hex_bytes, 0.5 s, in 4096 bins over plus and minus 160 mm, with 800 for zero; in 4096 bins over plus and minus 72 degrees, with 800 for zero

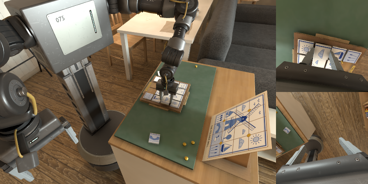R -239 371 168, 0 100 0, -66 0 -75, 110. L 117 669 619, 0 100 0, -90 0 44, 49. Base. Camera 724, -5 70 72, 100 7 0

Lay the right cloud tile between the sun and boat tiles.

8008008008008008000008007FD83D8008008006AD800800800
